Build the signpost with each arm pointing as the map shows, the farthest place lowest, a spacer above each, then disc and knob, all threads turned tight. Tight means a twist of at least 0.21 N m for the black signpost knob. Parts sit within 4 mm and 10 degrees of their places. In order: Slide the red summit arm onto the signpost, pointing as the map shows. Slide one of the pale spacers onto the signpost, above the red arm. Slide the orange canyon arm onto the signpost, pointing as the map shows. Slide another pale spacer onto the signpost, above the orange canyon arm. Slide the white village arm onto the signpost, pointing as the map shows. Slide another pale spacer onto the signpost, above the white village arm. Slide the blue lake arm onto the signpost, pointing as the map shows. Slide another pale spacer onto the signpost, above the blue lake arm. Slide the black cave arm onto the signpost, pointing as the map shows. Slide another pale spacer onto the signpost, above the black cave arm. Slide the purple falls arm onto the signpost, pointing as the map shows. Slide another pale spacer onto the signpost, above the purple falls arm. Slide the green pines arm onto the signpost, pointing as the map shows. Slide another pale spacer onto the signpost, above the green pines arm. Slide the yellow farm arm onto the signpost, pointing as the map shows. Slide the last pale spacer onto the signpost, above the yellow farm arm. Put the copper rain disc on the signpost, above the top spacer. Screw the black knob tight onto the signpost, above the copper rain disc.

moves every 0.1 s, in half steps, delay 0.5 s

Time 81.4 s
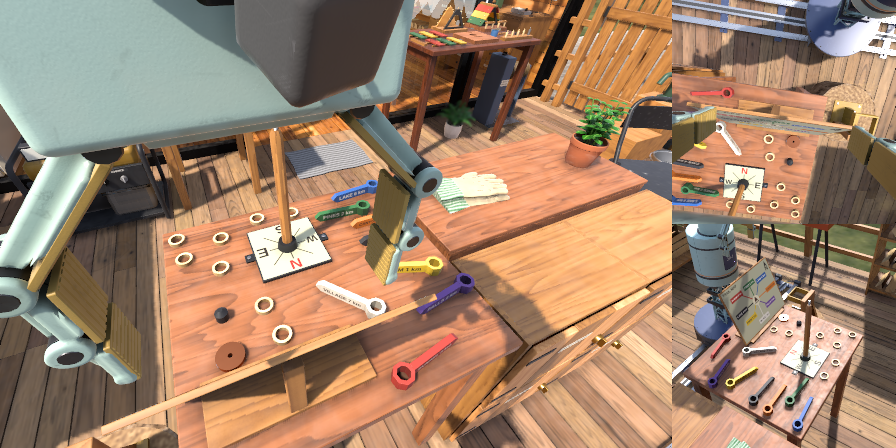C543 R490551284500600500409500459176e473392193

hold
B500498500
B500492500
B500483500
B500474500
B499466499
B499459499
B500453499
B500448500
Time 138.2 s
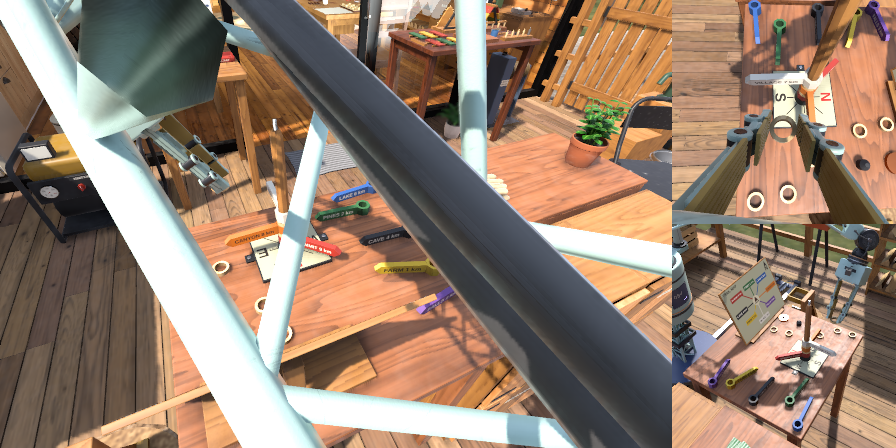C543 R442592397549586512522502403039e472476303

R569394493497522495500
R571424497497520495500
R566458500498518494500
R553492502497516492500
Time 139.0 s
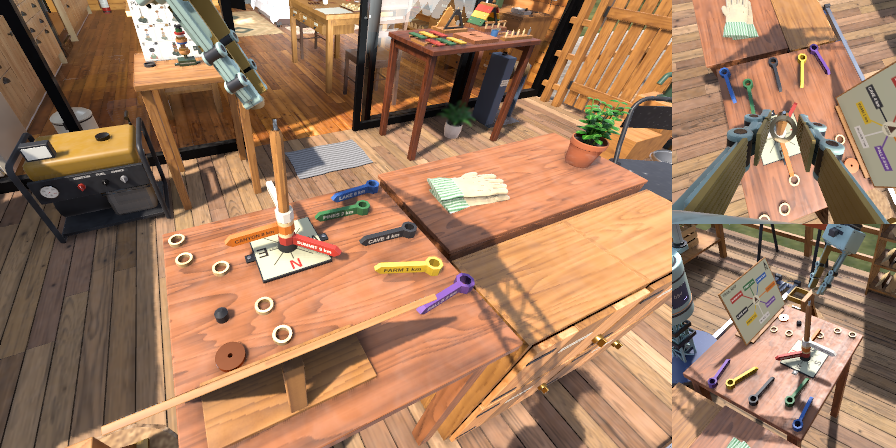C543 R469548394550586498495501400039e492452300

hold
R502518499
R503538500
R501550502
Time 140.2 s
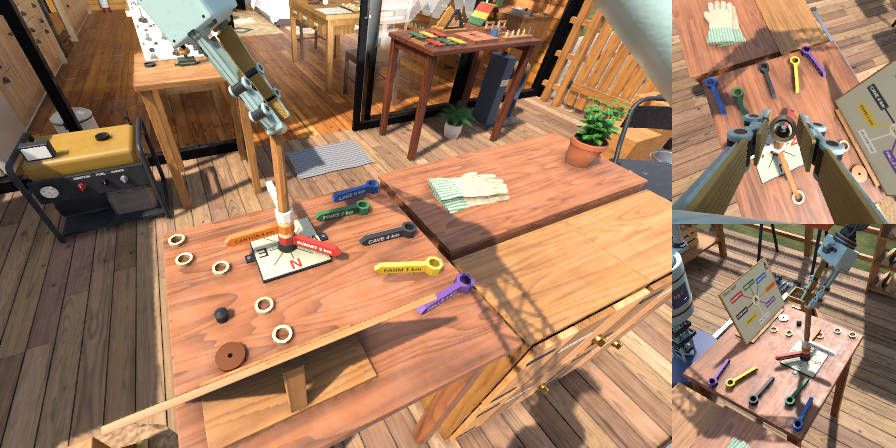C543 R474563394553585495490500400039e492457304

R500592500
R498594501
R500594500
R500588500
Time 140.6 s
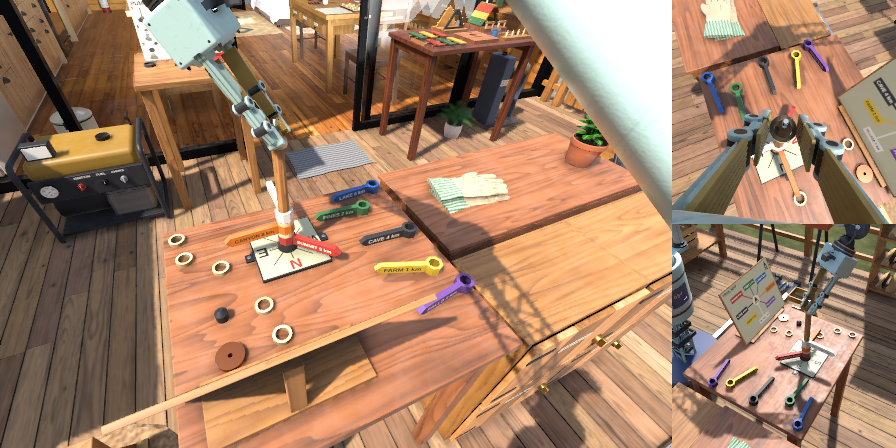C543 R474572394553585495490500401039e491460305

R500580500
R499562498
R500542500
R500526500
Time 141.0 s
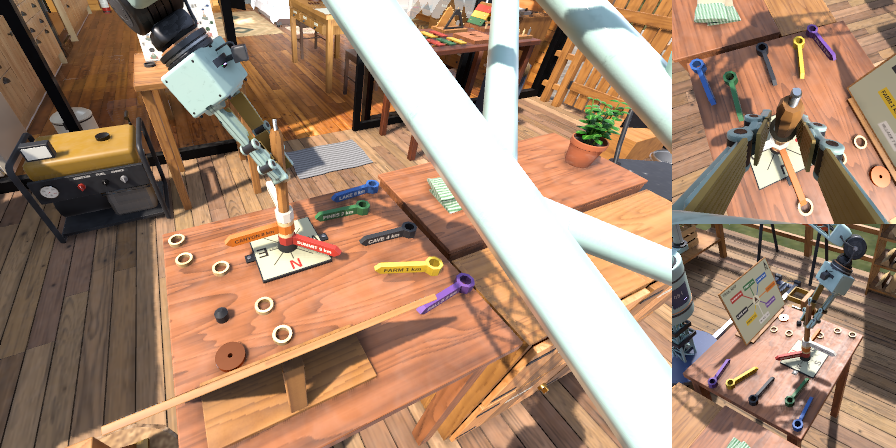C543 R474592394553584494490500401039e488468309

R500520500501500502517
R500510500
hold
R500500500
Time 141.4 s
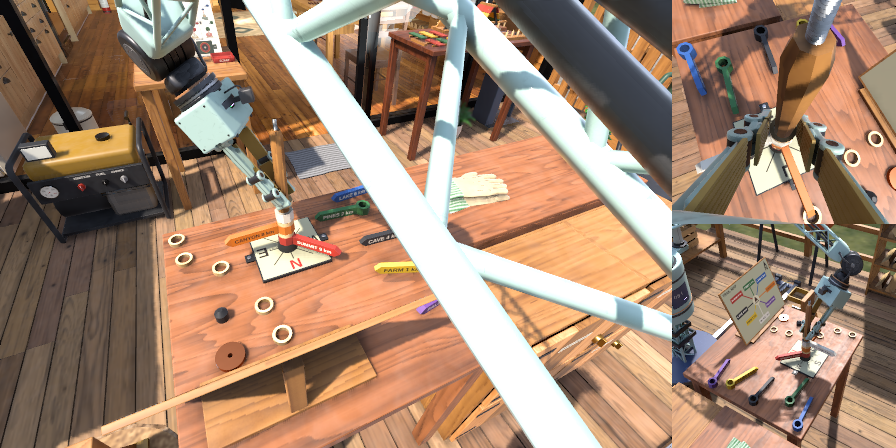C543 R474608394553584495490500400039e485476313

hold
hold
hold
hold
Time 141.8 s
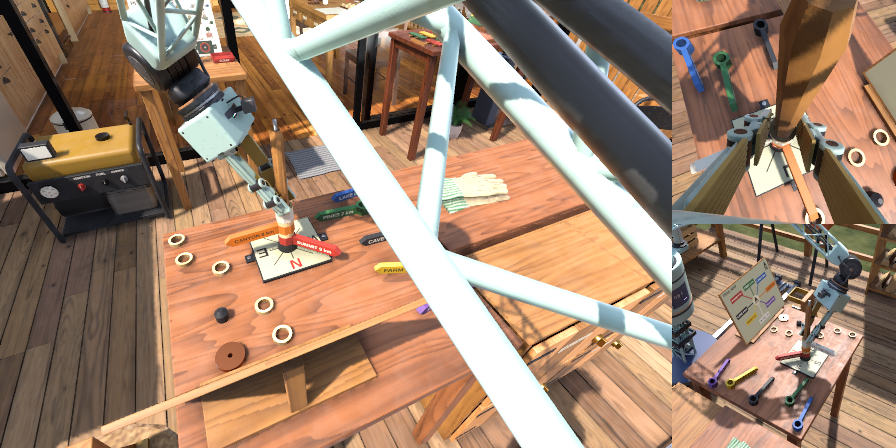C543 R474611394553585495490500400048e485478314

hold
R486484500
R472468502
R465458502
R462458505
R456454511500508503500
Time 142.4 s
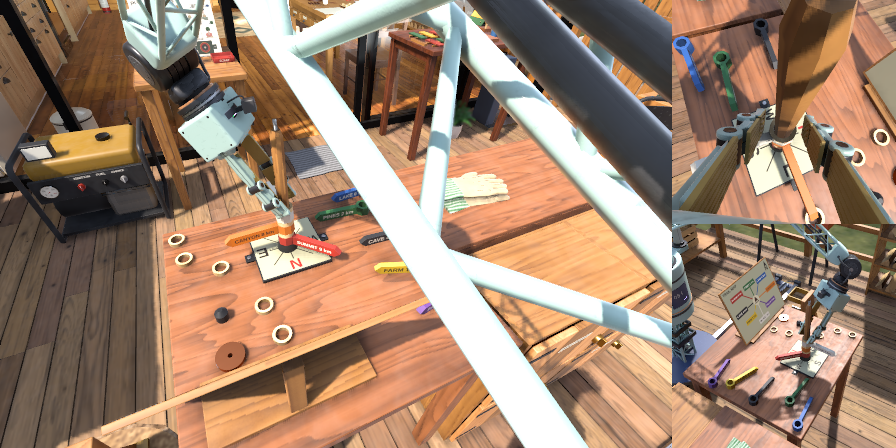C543 R474611394553585495490500400056e485478314

R454458522501516509496
R469476543501514519500
R486498564503504525491
R518522585503494529500
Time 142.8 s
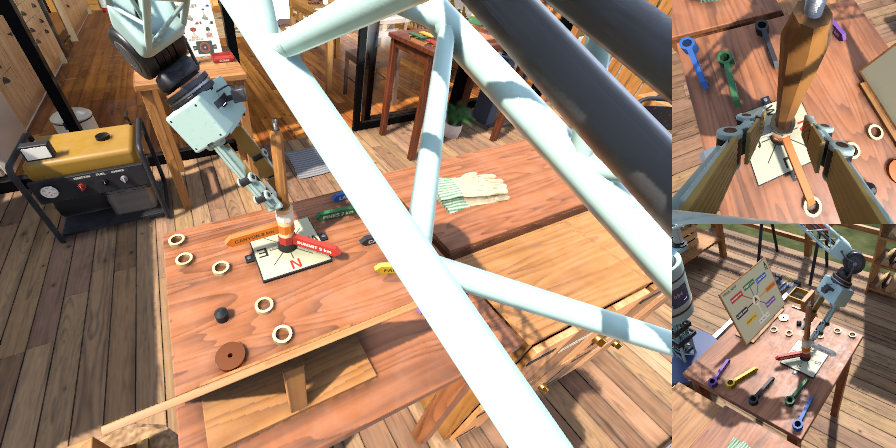C543 R469605394552585495490501400056e483478312

R546540597503484529497
R574546599504478524500
R589546592503474515500
R600544584503470508500
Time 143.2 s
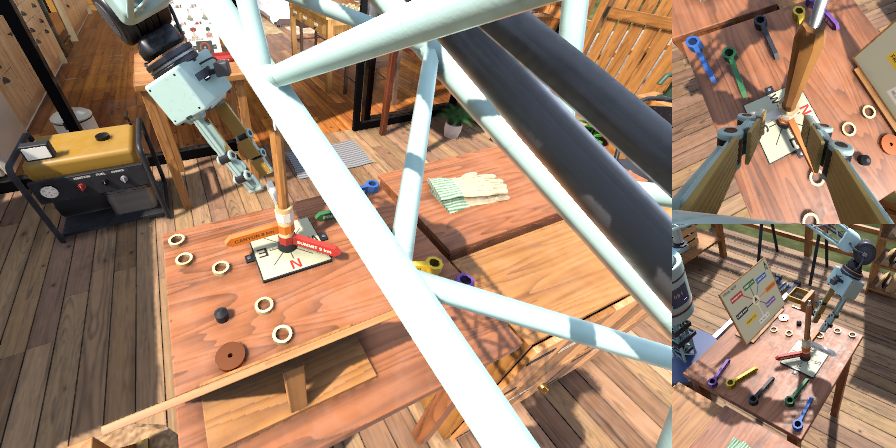C543 R460597401544590492482500402049e485482316

R607546579504468502497
R610546570507468495500
R610548567506468491500
R611552561506466488500
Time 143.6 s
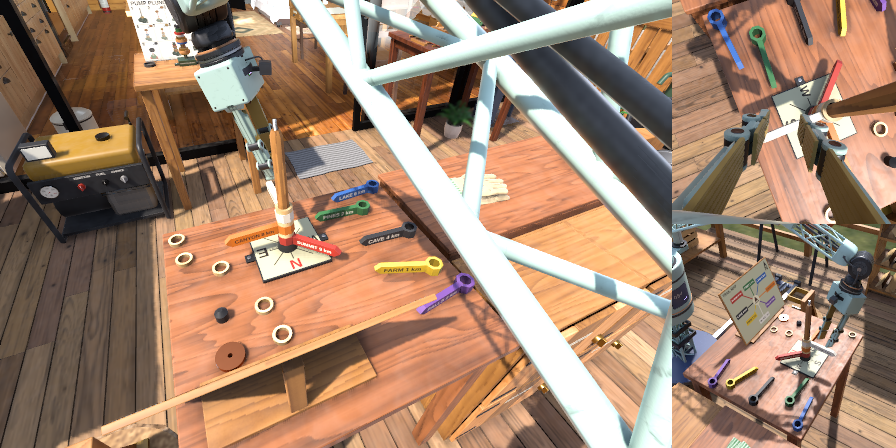C543 R469604419530595496492499400044e496484323

R607556559508466490500
R590560549507468493500
R571560543505472497500
R548550530503478500500
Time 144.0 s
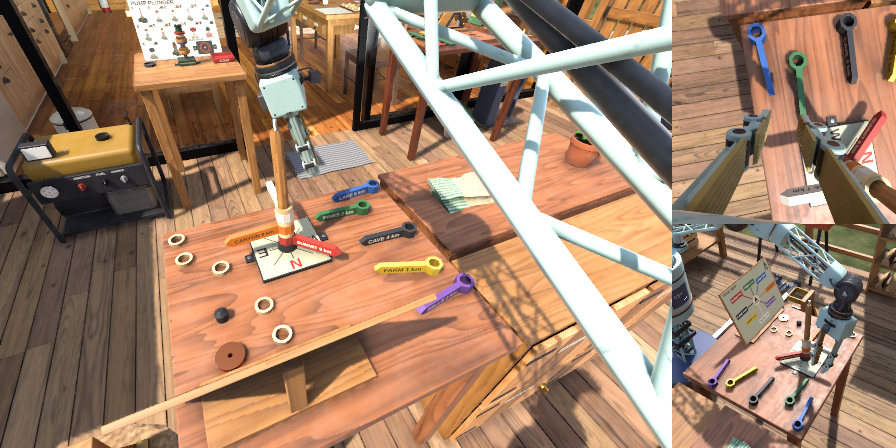C543 R494615437529596504517499401041e511490333

R530532518503486500500
R513516508
R502506503
hold
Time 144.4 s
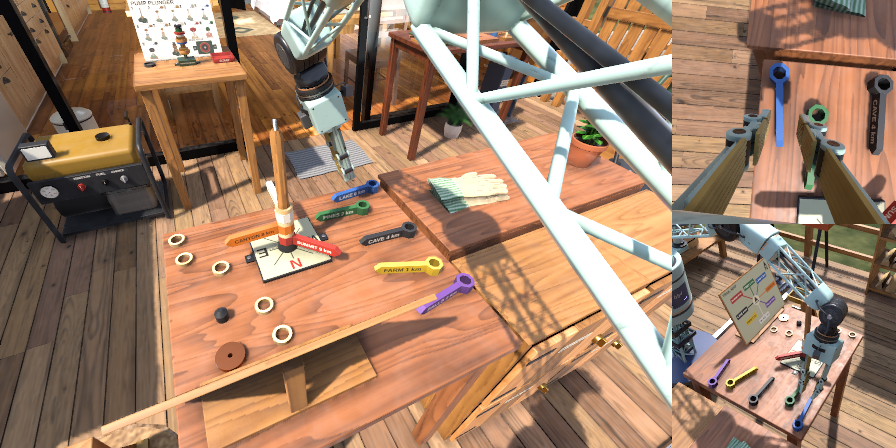C543 R513625447532594512537499407041e519493337

hold
R504516502
R509530506
R513542508
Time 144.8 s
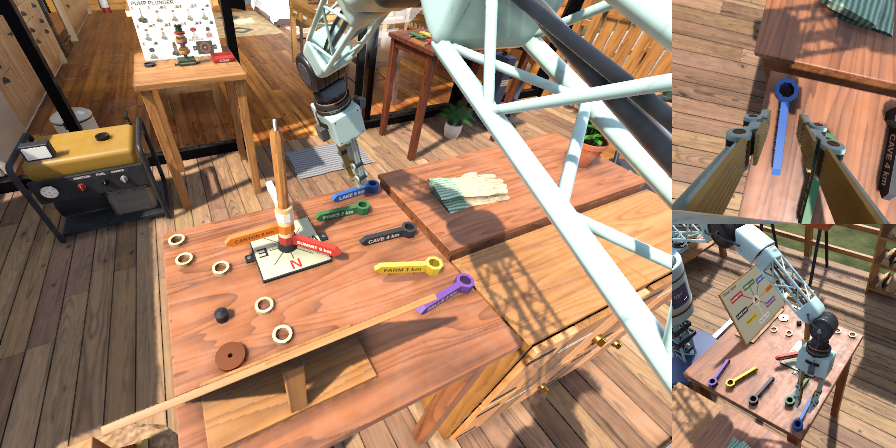C543 R520633452530594516547500412041e524495339

R516542509
R513534508
R508526504501498502460
R504512502
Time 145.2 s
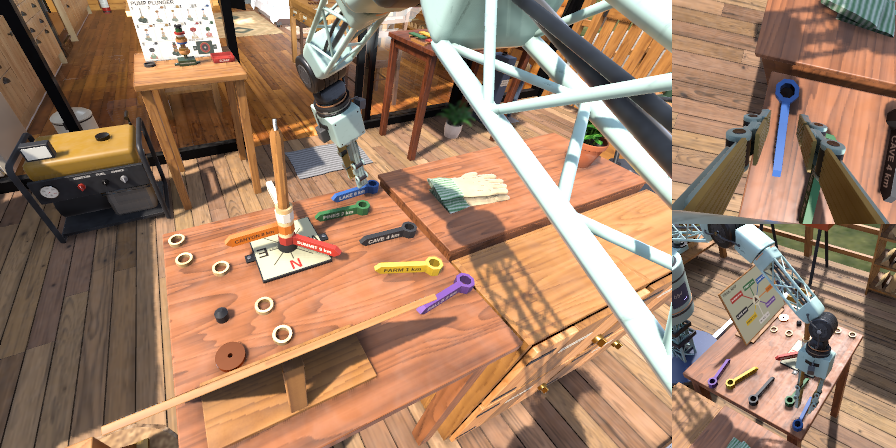C543 R521634452530594516547500412041e523496339

R503504500500500500500
hold
hold
hold
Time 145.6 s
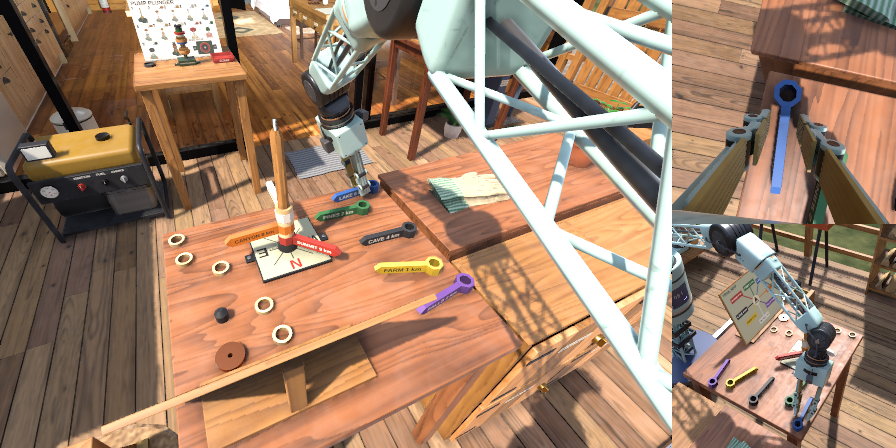C543 R524642453531594516547500412041e525503342

hold
hold
hold
R500480500
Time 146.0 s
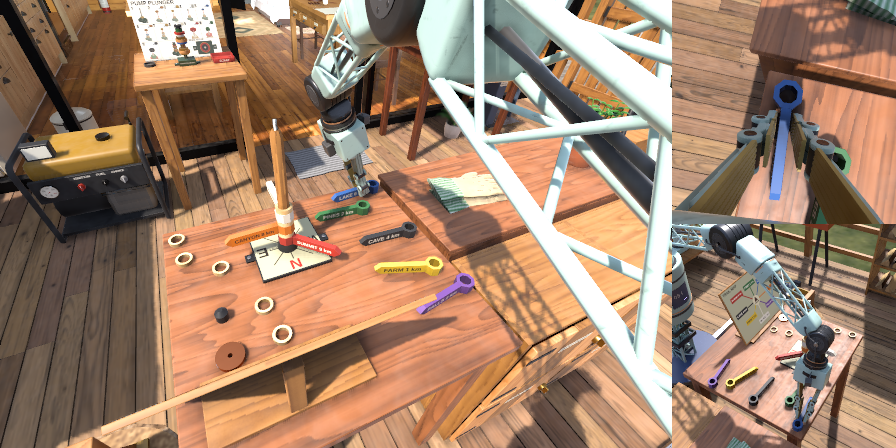C543 R524644454530594516547500412015e525504342

R499458498
R499438496500498500500
R499432491498496501500
R496414473498494501500
R491398452498490501500
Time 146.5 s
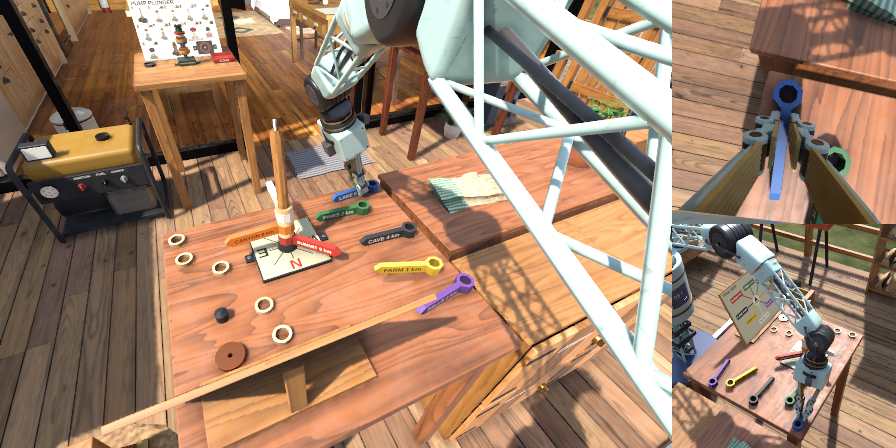C543 R524643454530594516547500412013e525503342

R486392434497486500500
R482398425494486499500
R475402420494486499500
R470402416494486499500
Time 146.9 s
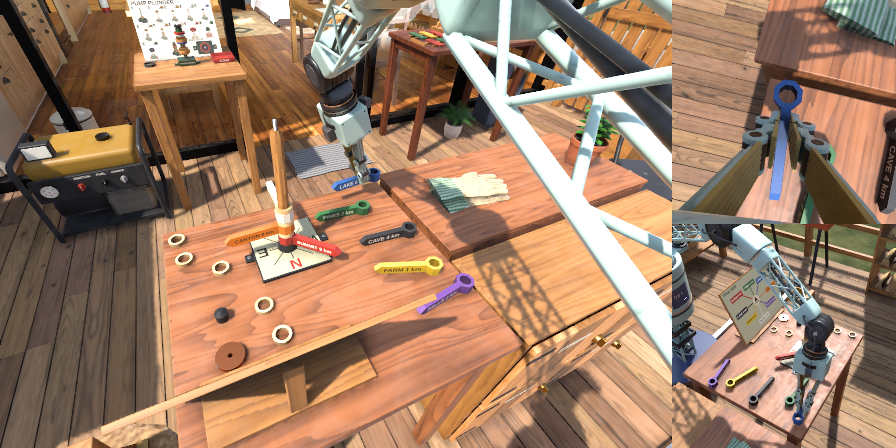C543 R524630452529594518550501413013e526494339

R466404414494484499500
R462408414493484500500
R455408414493484500500
R450410415494482499500
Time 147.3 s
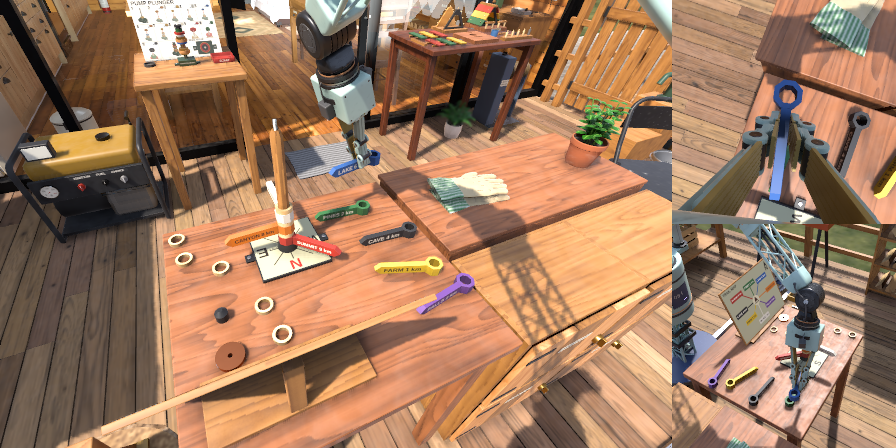C543 R519605435527594523560502420013e526460322

R444410417494480499500
R439410420494480499500
R433412425494480499500
R428414428496480501500
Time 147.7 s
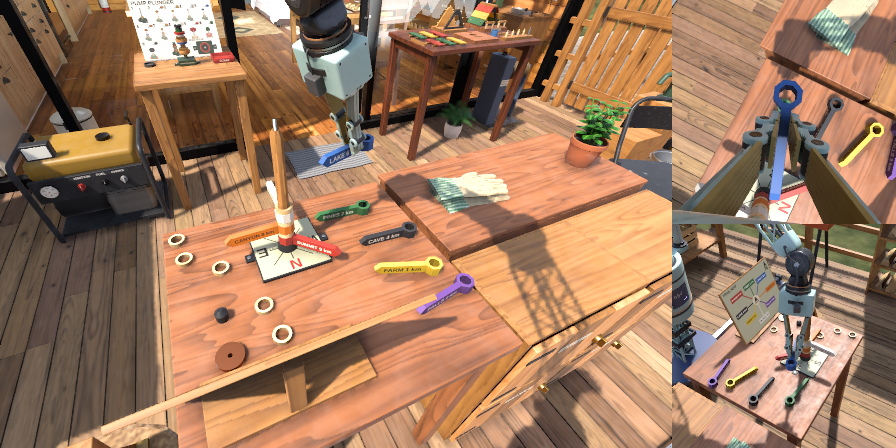C543 R512587419524594526569502428013e525443309

R419420433496478501500
R412426437496476501500
R411446450497478500500
R419468461497480500500
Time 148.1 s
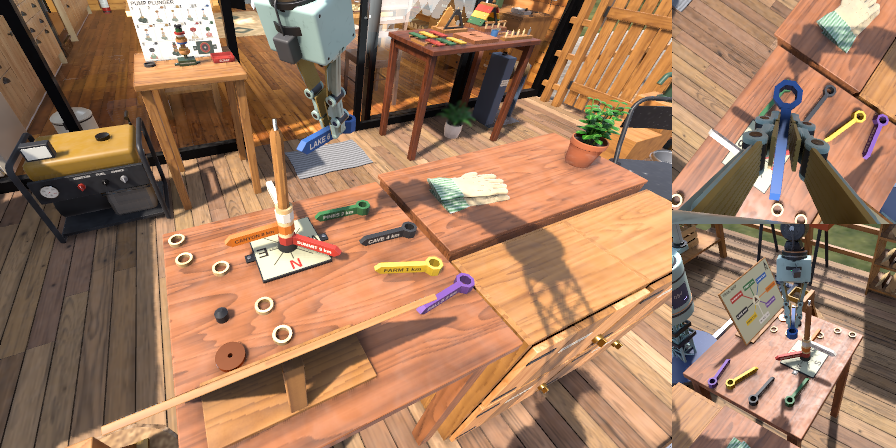C543 R500567401520594528580501439013e523425289

R438496478498484501500
R461512486498488501500
R481514497
R493506500500498503500
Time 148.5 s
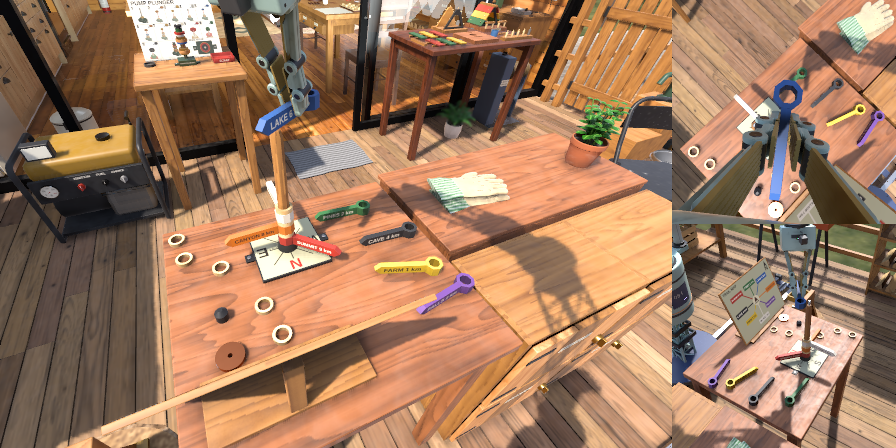C543 R482550387516594531589500454013e521415273

hold
hold
R500518500
R501538502
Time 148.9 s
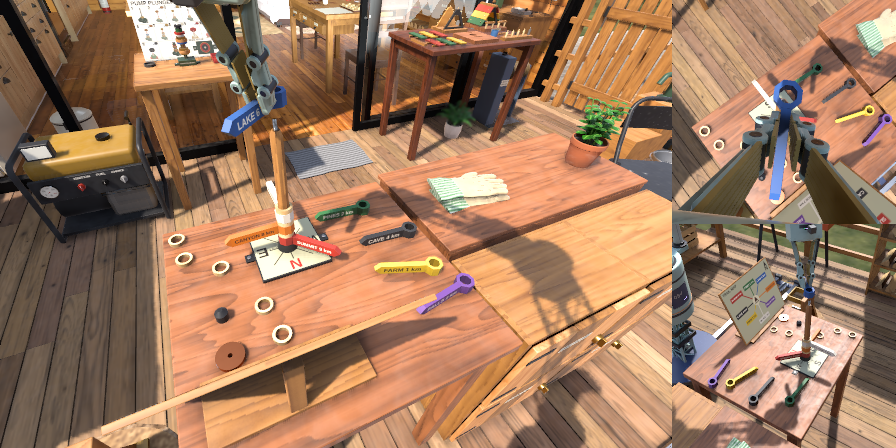C543 R470550383513594532593499464013e516414269

R500550503
R498550501
R498542501
R500534500
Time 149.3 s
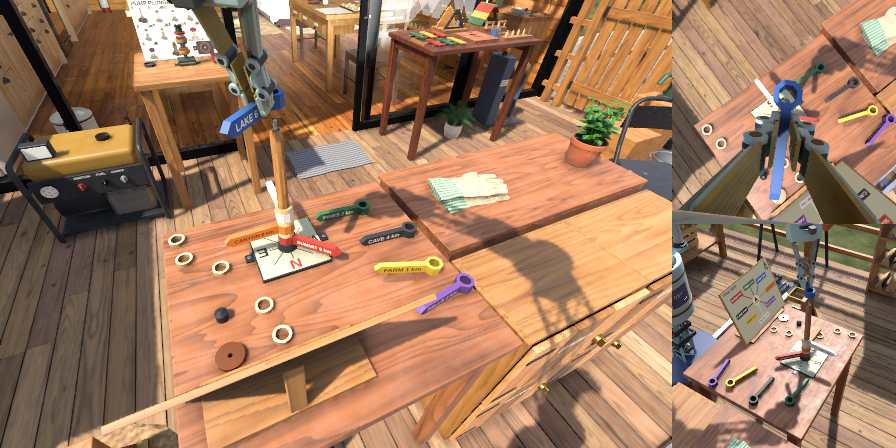C543 R470550383512594532593500464013e516414269

R500528497
R500532500
R500546500
R500558500
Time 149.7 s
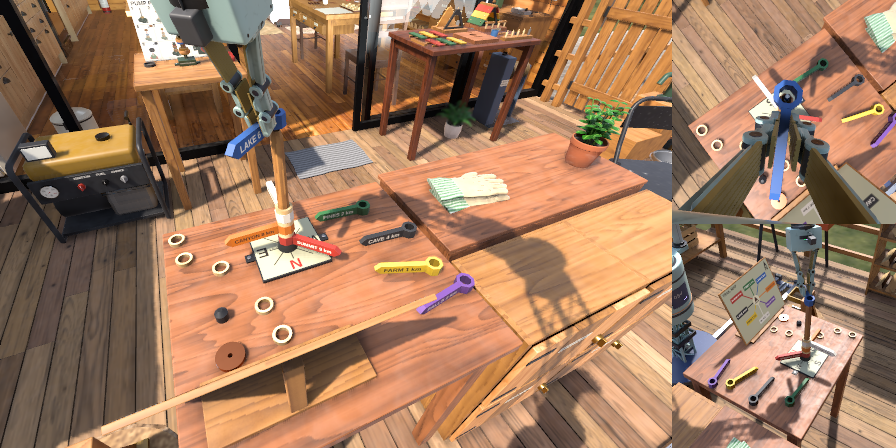C543 R470561383512594532593500464013e514417272

R500574500
R500586500
R500592500
R500592500
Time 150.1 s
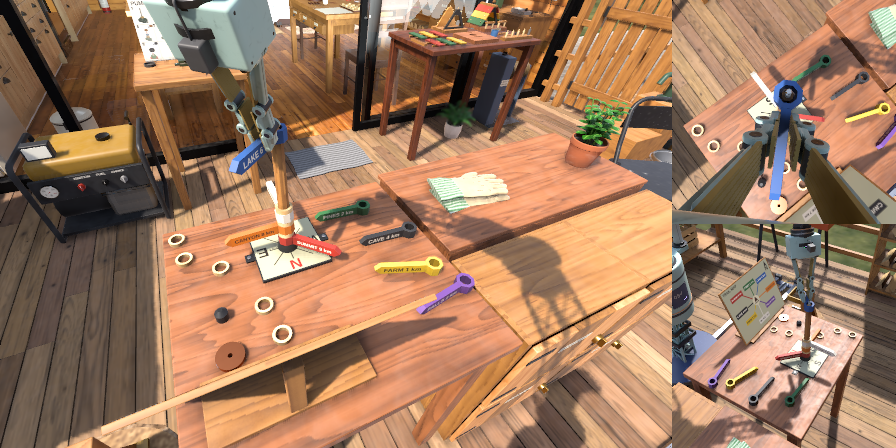C543 R470569383512594532593500464013e511420276

R500586500
R500576500
R502558499
R500540500
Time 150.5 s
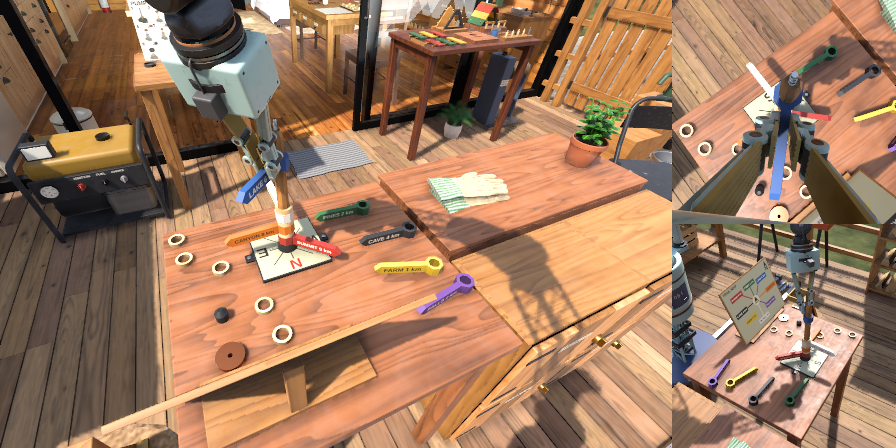C543 R470585383513594532593500464013e508425281

R502524499
R500518500498500501521
R500510500
hold
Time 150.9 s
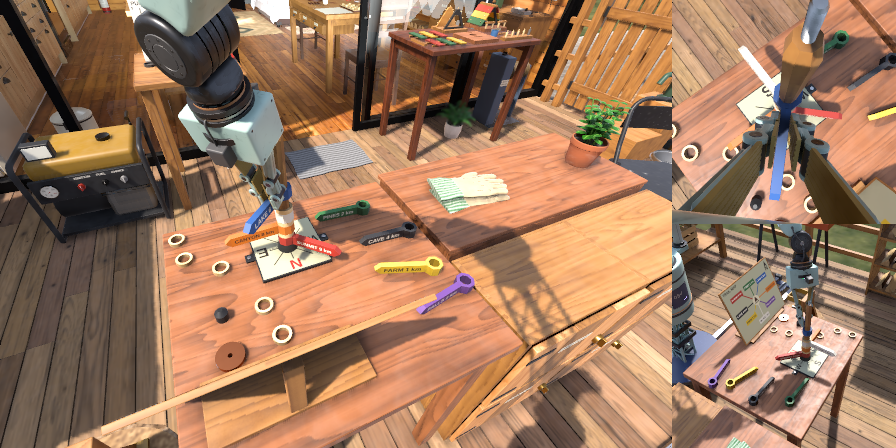C543 R470604383512594532593500464013e502436290

hold
hold
hold
hold
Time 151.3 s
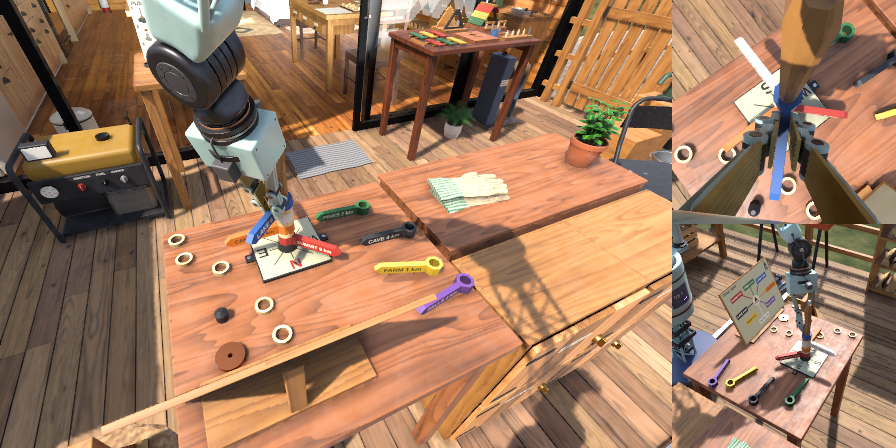C543 R470608383512594531593500464019e501438293

hold
R498482494
R495462486
R492446481502502499500
R485448481502506499505
R468458486499516498500
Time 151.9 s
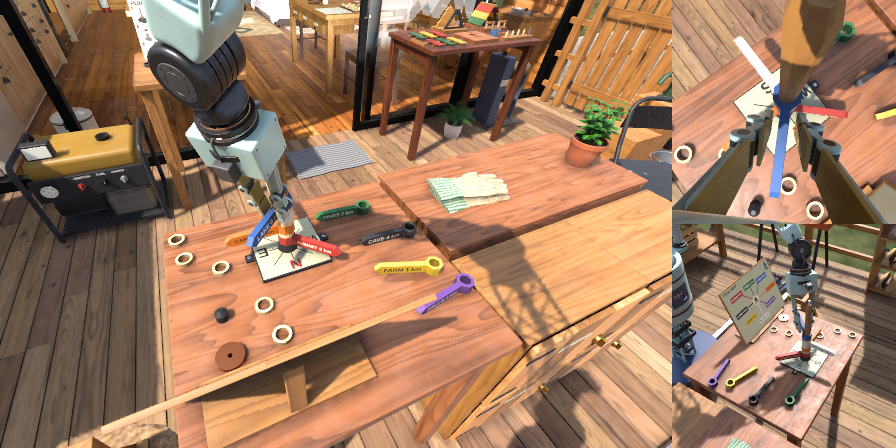C543 R470608383512594531593500464034e501438293

R447472491500524497513
R416506495502526496500
R398534493507528495507
R394566489508526494500
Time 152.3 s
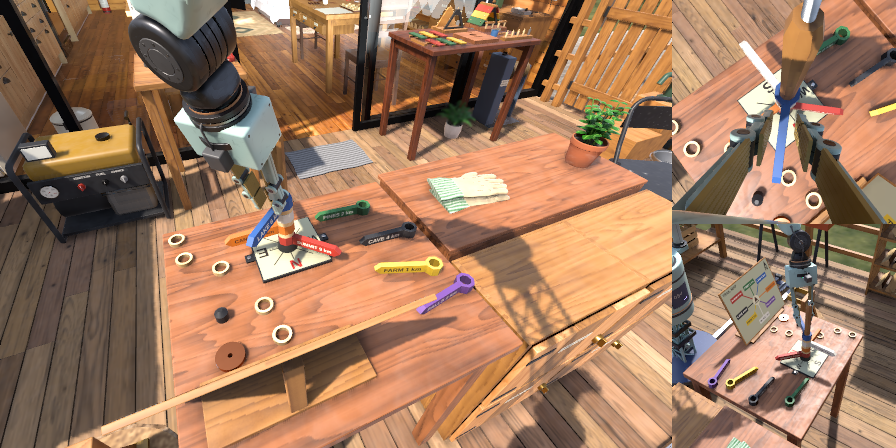C543 R468599379513594532593501462035e502432286

R405586479510524493504
R420602473513524494500
R435610470514522492500
R457606474513518491500
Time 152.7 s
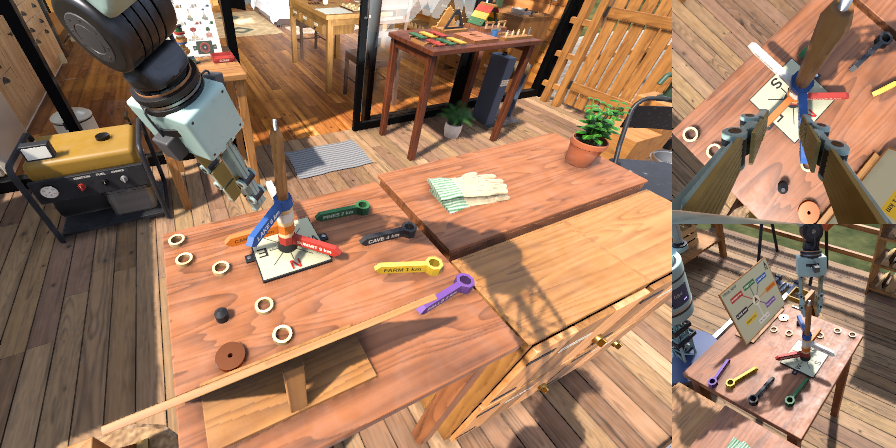C543 R455597378519593530585500448051e495435285

R476594483511516492500
R493568493509512496500
R498544501506508498500
R501520502503504498500
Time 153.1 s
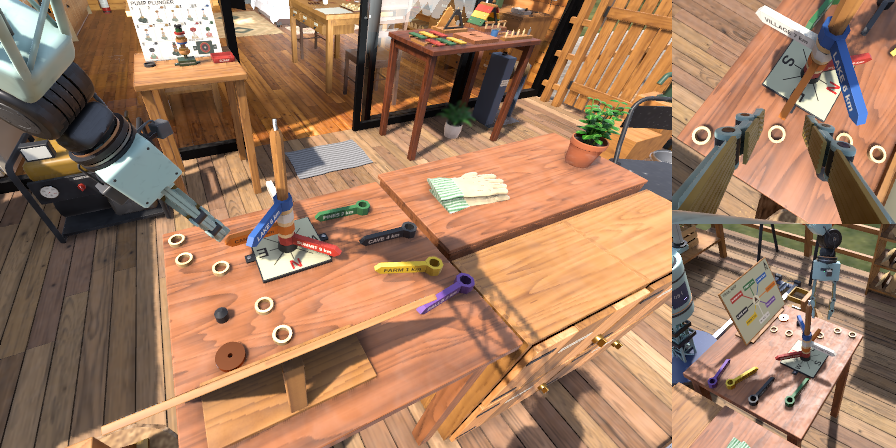C543 R434618373532589532572499430059e468461287

hold
R502500499
hold
R501504502
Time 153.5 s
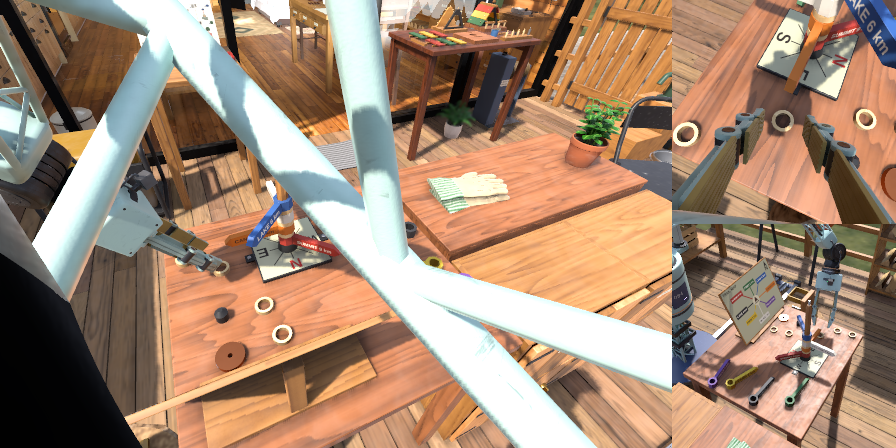C543 R431633371540585533564499423059e458474288

R505510504
R511522509
R515532514500500503500
R516534516
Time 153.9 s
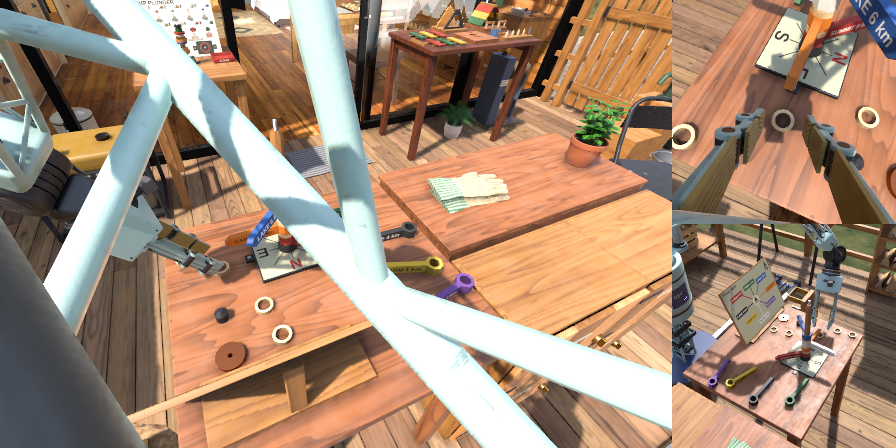C543 R431635371541585534563500423059e457477289

R512526511
R509518506500498500460
R504510502500498500460
R501506502500500500460
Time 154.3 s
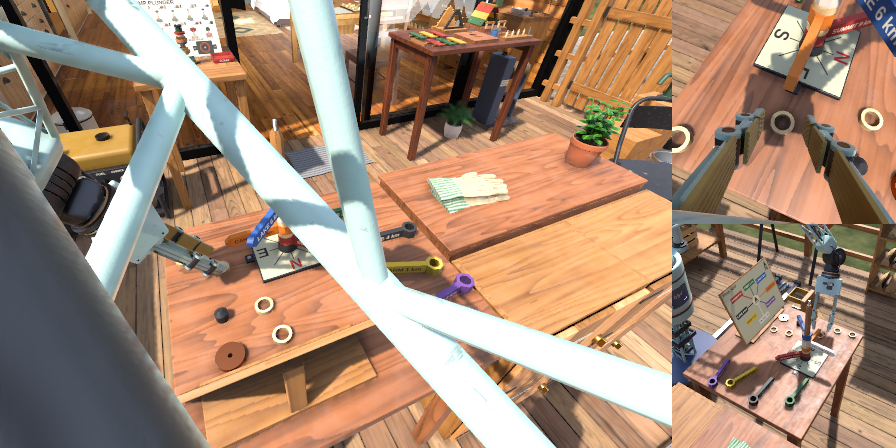C543 R433638372541585534563500423059e457479290

hold
hold
hold
R500500500500500500460
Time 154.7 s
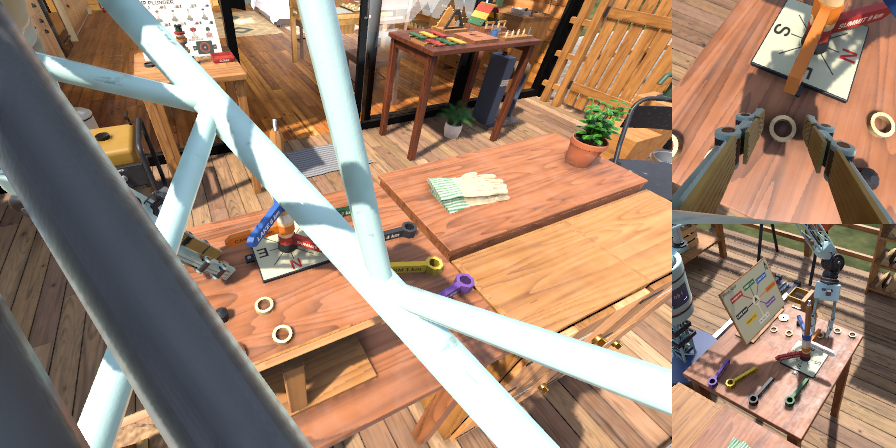C543 R436644374540585533564500423059e458482293

R500500500500500500460
hold
hold
R500480500
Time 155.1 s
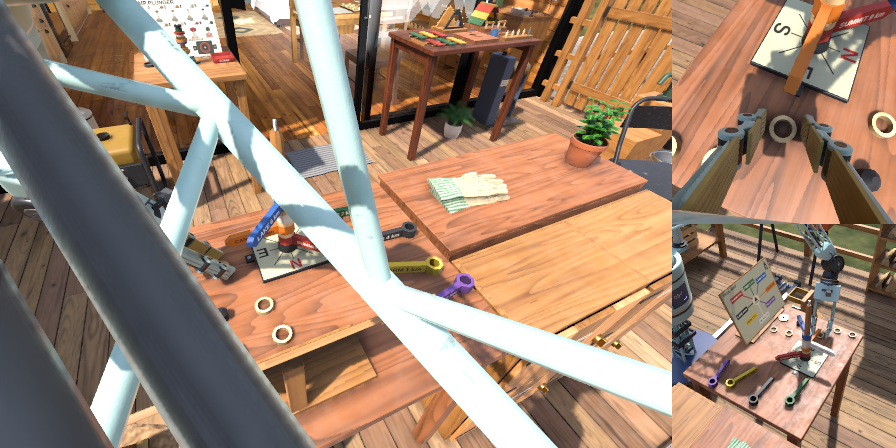C543 R436644374541585533564500423040e457483293

R500460500
R497450495500504503500
R492456489497506502500
R483454475492498506500
R478444464490488510500
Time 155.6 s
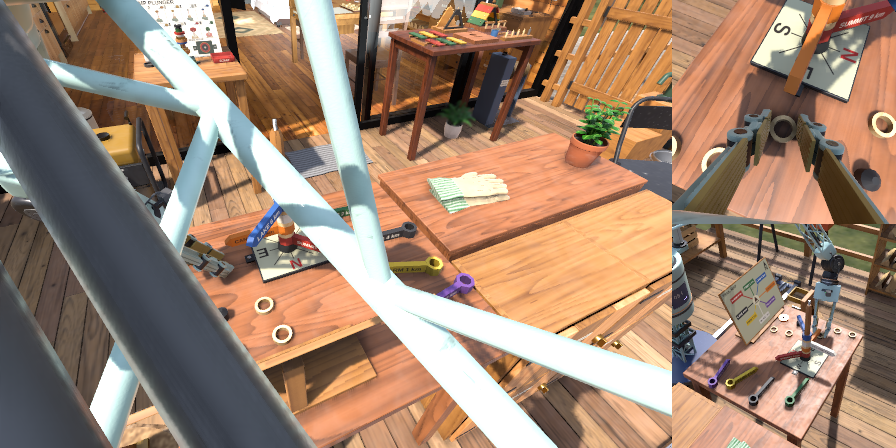C543 R436644374541585533564500423039e458483293

R491414470490480510500
R509390484490476510500
R530374501492476506500
R542370515496480501500
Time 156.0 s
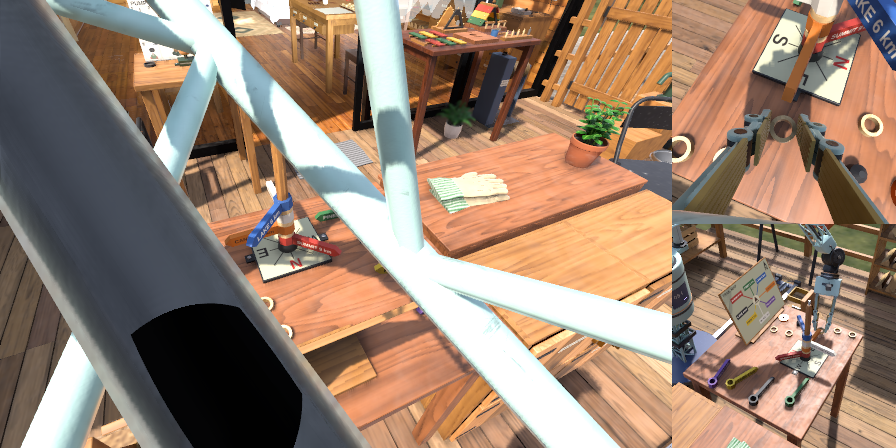C543 R434634373539586532563500422039e461473290

R550372526498484497500
R555376530501484494500
R559376535504486495500
R561378538505488494500
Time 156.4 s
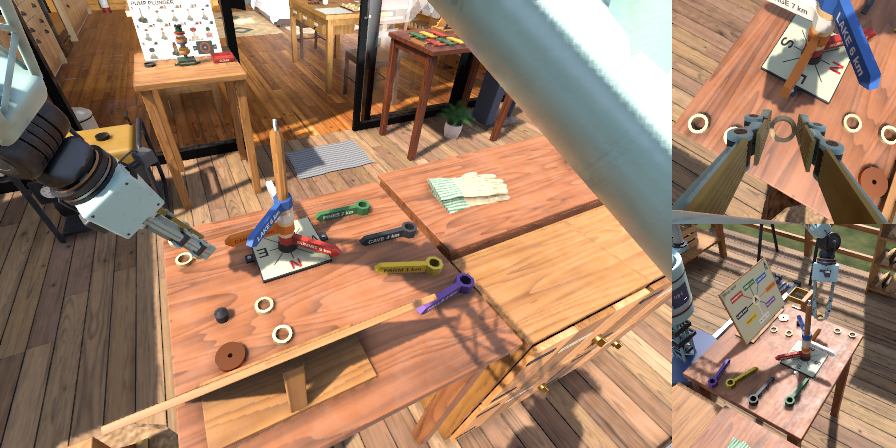C543 R433614367528590533575501433039e472450282

R564384543505488494500
R567388546508488494500
R570394548510488493500
R572404550510488493500
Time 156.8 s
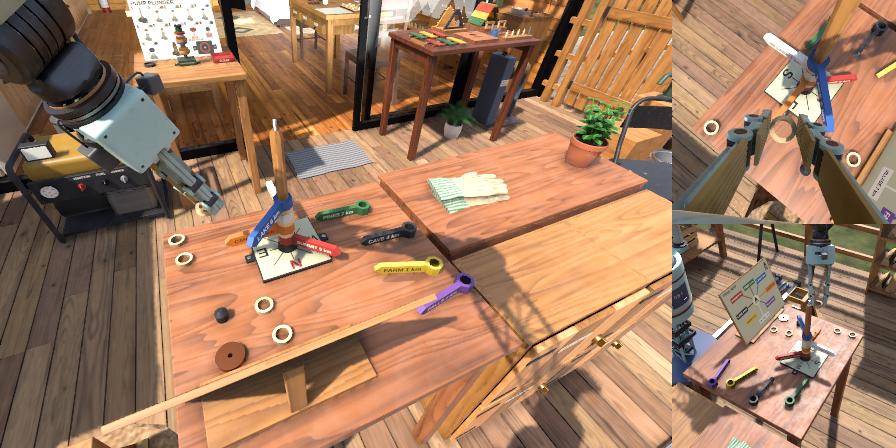C543 R444586372523590537583501445039e489432275

R566430549508488494500
R557458543507488495500
R540490533505490497500
R525512522503492498500
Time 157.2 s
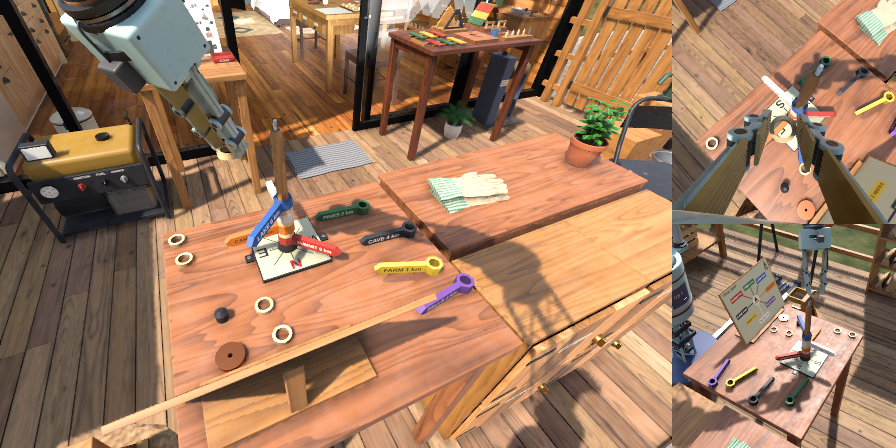C543 R458561382521588543589501454039e504419269

R510514510
hold
R499500498500500500500
hold
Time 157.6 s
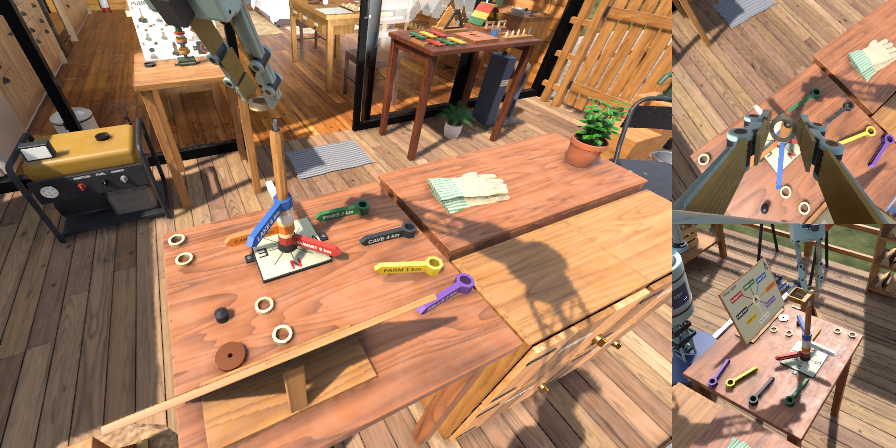C543 R471548390519586548592500461039e513414267

hold
R500520500
R501538502498500501500
R500552503
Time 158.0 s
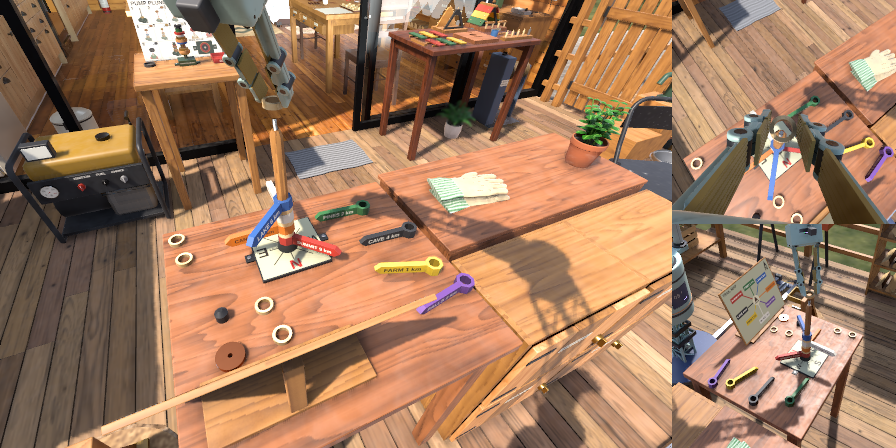C543 R474550393518585550594500465039e514414268

R500550500
R500542500
R500534500
R499532498
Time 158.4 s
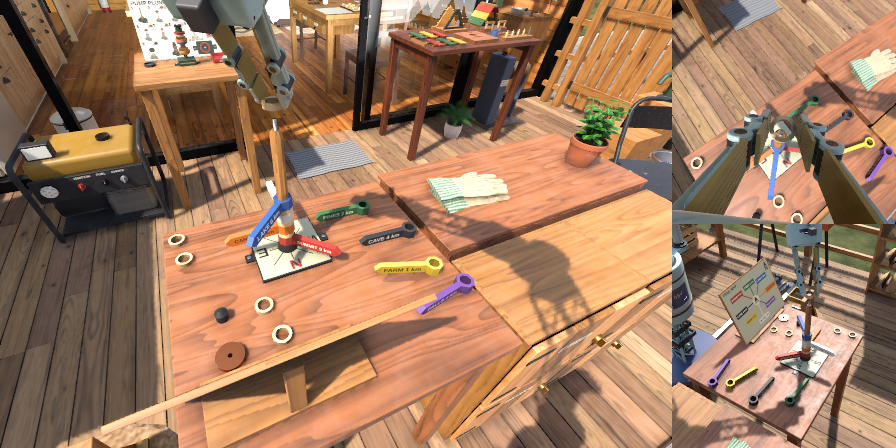C543 R474552393518585549594500465039e513416270

R500536500
R502550499
R500568500
R498586501
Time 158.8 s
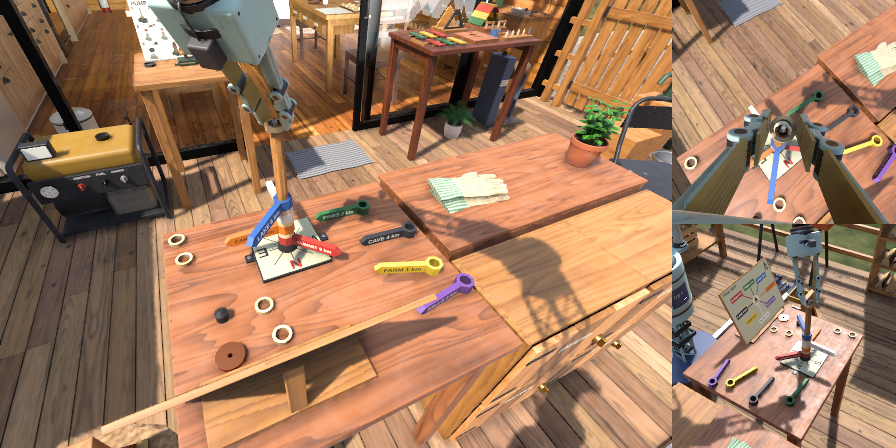C543 R474562393518585549594500465039e511419274

R500592500
R500590500
R500582500
R502562499
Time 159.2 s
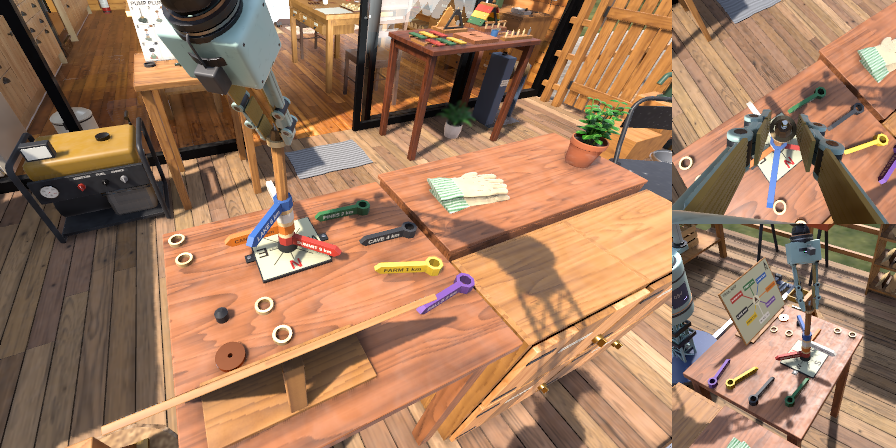C543 R474570393518586549594500465039e509422277

R500544497
R500528497
R500520500500500500517
R500510500
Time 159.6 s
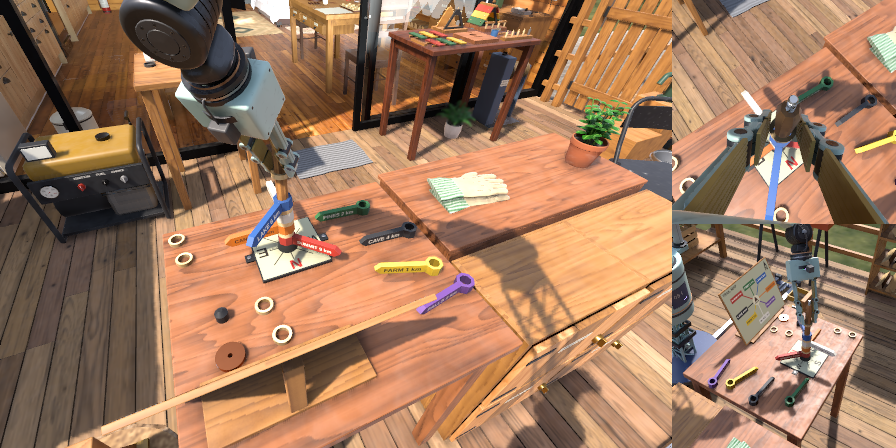C543 R474592393518585549594500465039e502433287

hold
R500500500
hold
hold
